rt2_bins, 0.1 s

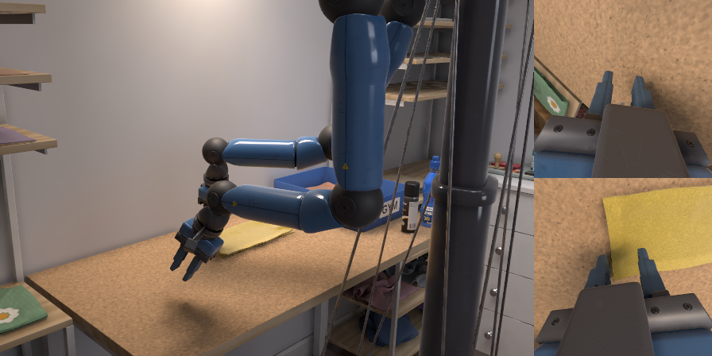R 542 -124 86, 11 -17 -98, -26 -96 14, 40. L 472 161 72, 50 0 -86, -86 1 -50, 29. Base. Camera -192 1171 615, 39 -88 -26, -91 -41 1

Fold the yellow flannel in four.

0 129 128 128 130 129 122 138 128 128 128 128 128 128 177 128 128 128
